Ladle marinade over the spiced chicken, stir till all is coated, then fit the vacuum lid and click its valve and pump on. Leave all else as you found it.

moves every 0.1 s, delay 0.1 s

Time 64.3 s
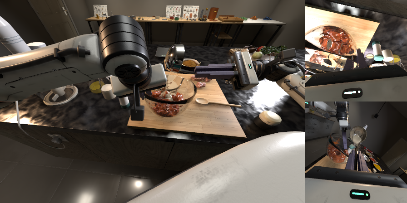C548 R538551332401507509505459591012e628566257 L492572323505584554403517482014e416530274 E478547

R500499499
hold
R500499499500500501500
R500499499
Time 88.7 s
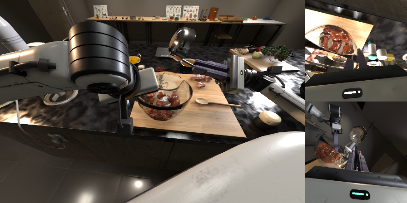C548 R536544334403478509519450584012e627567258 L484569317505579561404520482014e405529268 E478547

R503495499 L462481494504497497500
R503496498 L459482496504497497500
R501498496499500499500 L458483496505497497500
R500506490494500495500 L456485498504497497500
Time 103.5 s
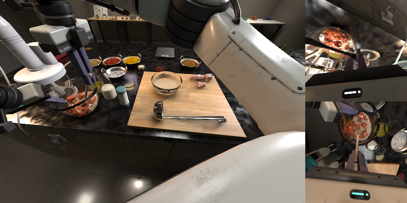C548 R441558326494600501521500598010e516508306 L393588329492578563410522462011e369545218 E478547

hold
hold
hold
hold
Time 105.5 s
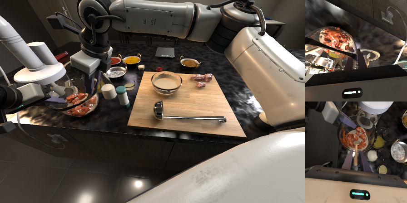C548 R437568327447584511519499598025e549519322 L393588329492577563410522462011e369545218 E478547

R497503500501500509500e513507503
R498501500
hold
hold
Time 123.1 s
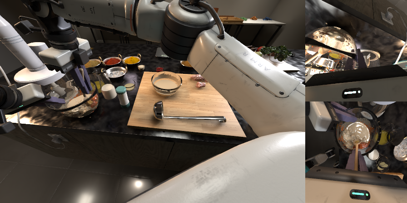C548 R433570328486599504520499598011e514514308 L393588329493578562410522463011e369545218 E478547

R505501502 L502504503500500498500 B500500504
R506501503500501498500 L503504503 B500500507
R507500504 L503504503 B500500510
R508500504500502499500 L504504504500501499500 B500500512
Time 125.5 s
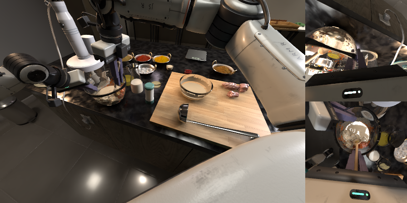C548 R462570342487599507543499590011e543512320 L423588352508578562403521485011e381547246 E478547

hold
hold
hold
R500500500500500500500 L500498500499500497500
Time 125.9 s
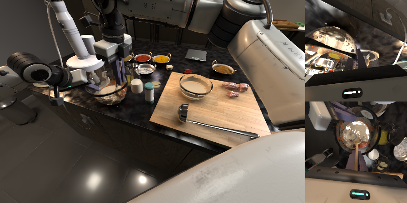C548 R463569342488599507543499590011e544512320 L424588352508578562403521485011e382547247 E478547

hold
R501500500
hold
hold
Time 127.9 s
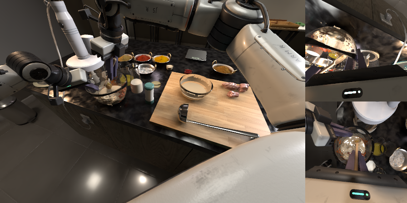C548 R449568351466593517546500589011e544515320 L424588352508579561404522485011e382547247 E478547

R489494506
R490492505
R490492504
R492494504 L501498499501500498500
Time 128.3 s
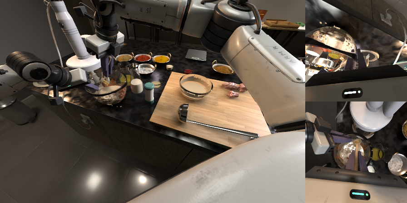C548 R445565353466592518546500589011e538515319 L424588352508579561404522484011e382547247 E478547

R494495503
hold
R499499501
hold
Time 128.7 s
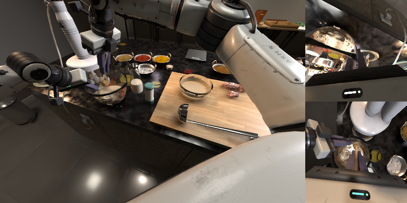C548 R443563354466592518546500589011e537514318 L424588352508579561404522484011e382547247 E478547

hold
hold
hold
hold
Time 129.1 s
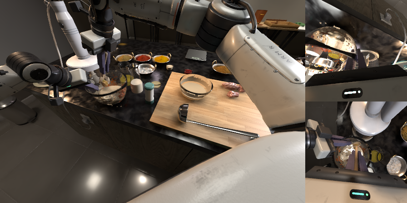C548 R443563354466592518546500589011e537514318 L424588352507579561404521484011e382547247 E478547

R502503500500500499490
R505506500500500498500 L501499499
R509510498500500496500 L501500499
R513513497499499494500 L501501499
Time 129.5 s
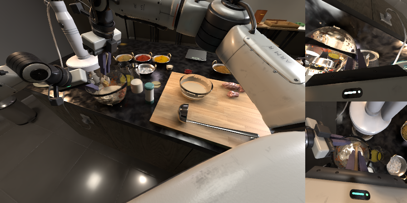C548 R445565354467593518546499589011e537515319 L424588352508579561404521484011e382547246 E478547

R514515497499498493500
R514515497499499493500
R514513498498499492500
R515509500498499491500
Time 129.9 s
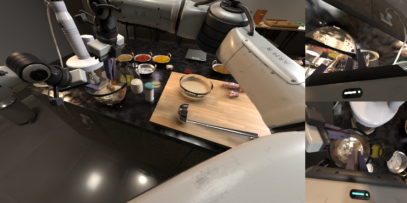C548 R451572353477596516544496590011e537516319 L424588352508578562404522484011e382547246 E478547

R516502501497500489500
R517497501496501488500
R516494496495501488500
R515494491494501488500
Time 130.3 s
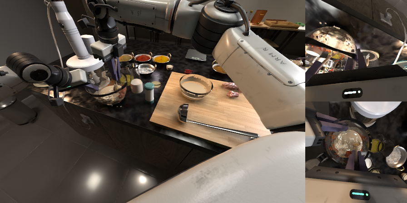C548 R457572354490599511543494590011e532515317 L424588352508578562404522485011e382547246 E478547

R511494487493501488500
R507496482493500490500
R502498480493500494500
R499499479494501497500
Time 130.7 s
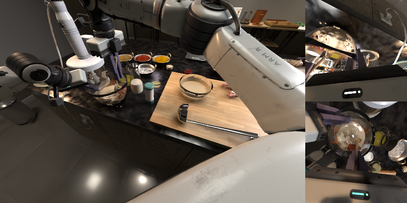C548 R460569347503600502543497590011e525514314 L424588352508578562404522485011e382547246 E478547

R494500479495501500500
R490501480496500503500
R486502484498500507500
R484503489500500510500
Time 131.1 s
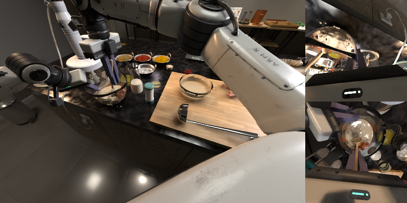C548 R457570339502600496544503590011e526514315 L424588352508578562404522485011e382547246 E478547

R482505493501500512500
R482507498503500513500
R483507504504500513500
R485506509505500513500
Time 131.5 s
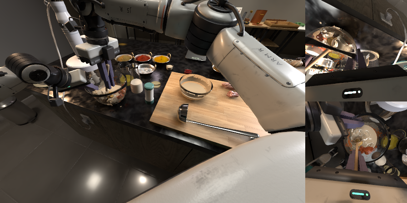C548 R451573338486599501544505589011e532516318 L424588352508578562404522485011e381547246 E478547

R488505515507499511500
R492504519507499509500
R498503522506500506500
R502500523506501503500
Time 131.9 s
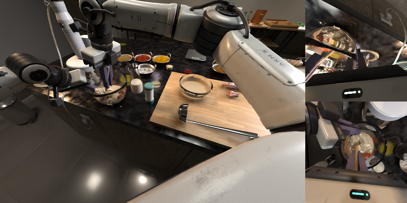C548 R448574343476597508543503590011e537518320 L424588352508578562404522484011e381547246 E478547

R505493517
R507486511503500501500
R509481507
R509479503501500500500
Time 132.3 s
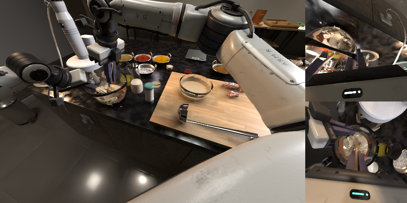C548 R451569349475596513543500590011e540516320 L424588352508578562404522484011e382547246 E478547

R507483500499500500500
R505488500
hold
R501498500
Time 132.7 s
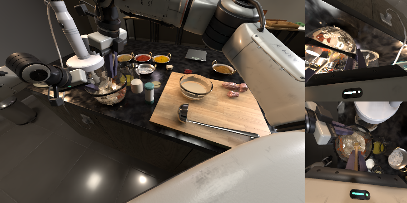C548 R454564349475596512543500590011e541513319 L424588352508578562404522484011e382547246 E478547

hold
hold
hold
hold
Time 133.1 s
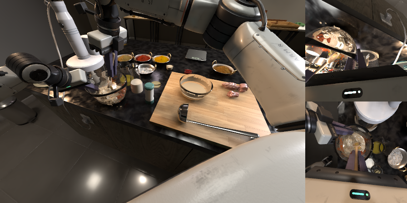C548 R454564349475596512543500590011e541513319 L424588352508578562404522484011e382547246 E478547

hold
hold
hold
hold
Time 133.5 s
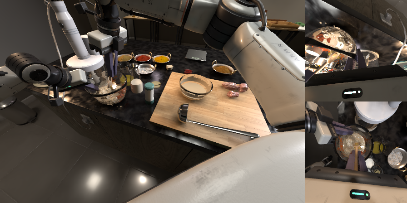C548 R454564349475596512543500590011e541513319 L424588352508578562404522484011e382547246 E478547

hold
hold
hold
R502497499501500502500
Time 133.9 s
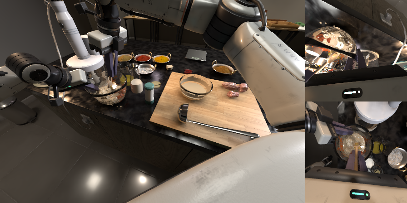C548 R454564349475596512543500590011e541513319 L424588352508578562404522484011e382547246 E478547

R504493496503500505500
R507490493504499509500
R510489490505499512500e542498503
R513491490506499514500
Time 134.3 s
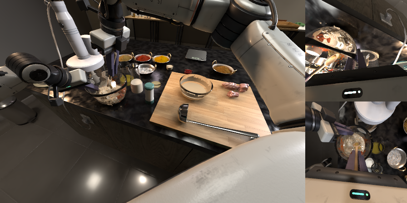C548 R457560346463591518543500590011e554513321 L424588352508578562404522484011e382547246 E478547

R515496491506498515500
R515501492506498515500
R515502492506499515500
R514504492506499515500
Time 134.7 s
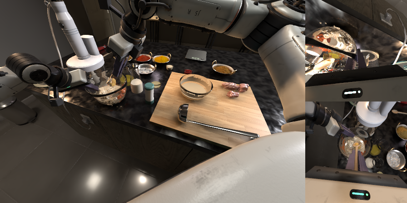C548 R462560343445580525541500591011e576518320 L424588352508578562404522484011e381547246 E478547

R514506493507499516500
R514507494507499516500
R513508494506498515500
R513513494505498514500
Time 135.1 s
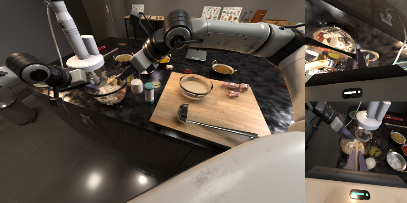C548 R468562340428562532540500592011e594528314 L424588352508578562404522484011e381547246 E478547

R514517494505499513500
R515516494504500510500
R514512494503500507500
R511507495
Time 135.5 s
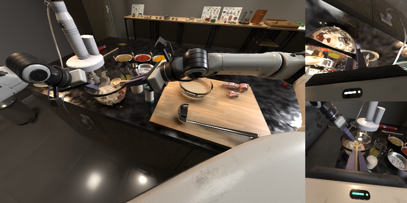C548 R475569337418545535539500592011e606538307 L424588352508578562404522484011e382547246 E478547

R508503496
hold
hold
hold
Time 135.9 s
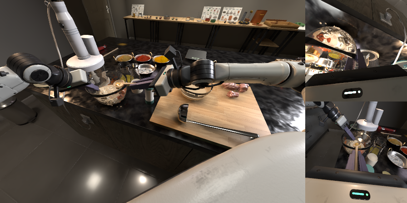C548 R477569336417543535539500592011e608539305 L424588352507578562403521485011e382547246 E478547

hold
hold
hold
hold
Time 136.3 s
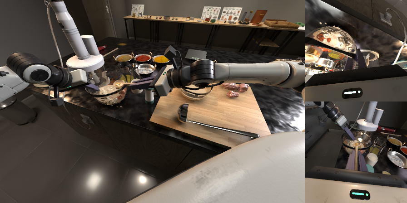C548 R477569336417543535539500592011e608539305 L424588352507578562403521485011e382547246 E478547

hold
hold
R502503500
R504502499
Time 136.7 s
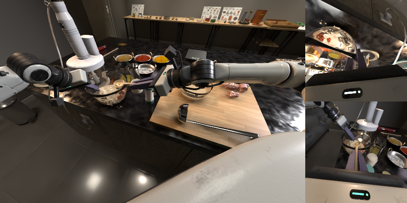C548 R477569336417543535539500592011e608539305 L424588352507578562403521485011e382547246 E478547

R506502499
R507502498
R506502498
R506503498
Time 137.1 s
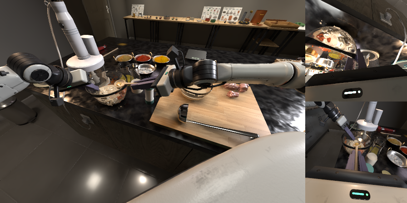C548 R479569335417543535539500592011e610539303 L424588352507578562403521485011e382547247 E478547

R506503498499500497500
R506503498
R506503498
R506503498
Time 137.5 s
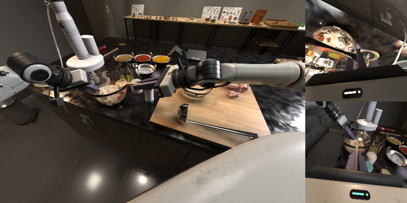C548 R481569334417543535539500592011e612538301 L424588352507578562403521485011e382547247 E478547

R506503498
R505503498
R506503498
R506502498499500497500
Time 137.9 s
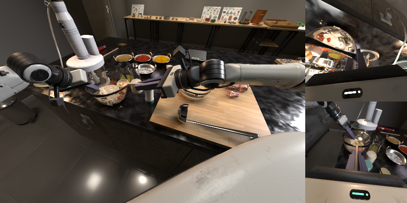C548 R483568334417543535538500592011e614538299 L424588352507578562403521485011e382547247 E478547

R507502498
R507503498
R507503498
R507503499
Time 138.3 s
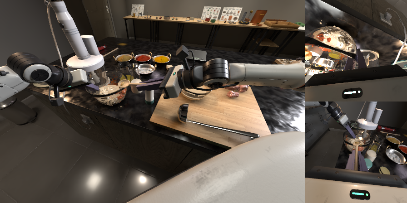C548 R485568332417544534538500593011e616538297 L424588352507578562403521485011e382547247 E478547

R508502499
R508502498
R508502498
R508502498
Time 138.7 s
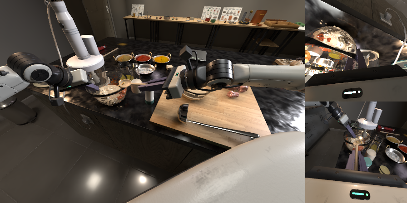C548 R487568332417544534538500593011e617537295 L424588352507578562403521485011e382547247 E478547

R507503498
R507503498
R507502498
R506502498
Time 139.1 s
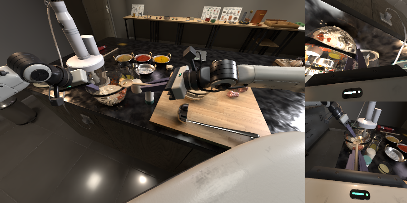C548 R490568331417544534538500592011e619537292 L424588352507578562403521485011e382547247 E478547

hold
R503502500
hold
hold
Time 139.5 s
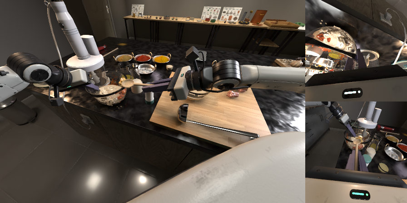C548 R491568330417544534538500593011e620537292 L424588352507578562403521485011e382547247 E478547

hold
hold
hold
hold
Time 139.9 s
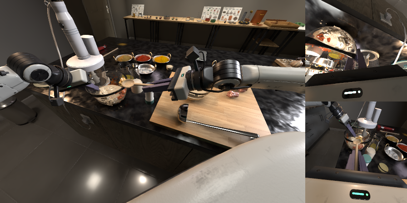C548 R491568330417544534538500593011e620537292 L424588352507578562403521485011e382547247 E478547

hold
hold
hold
hold
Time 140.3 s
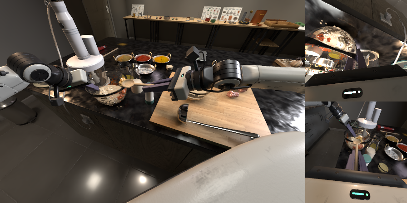C548 R491568330417544534538500593011e620537292 L424588352507578562403521485011e382547247 E478547

R499503502
R497503504
R495502505
R493502505
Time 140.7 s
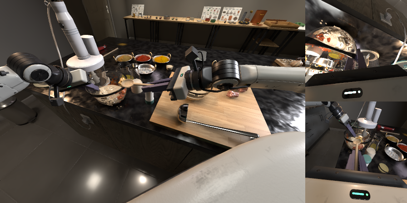C548 R489568331417544534538500593011e619537293 L424588352507578562404521484011e382547247 E478547

R492502505
R492502506
R490501506e490496512 Le499503498
R487500507
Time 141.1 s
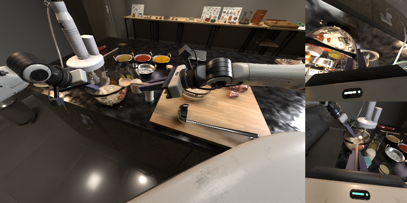C548 R486569333418546534538500592011e615537298 L424588352508578562404522484011e382547246 E478547

R485499507
R485500507 L501501500
R487500507
R489500505
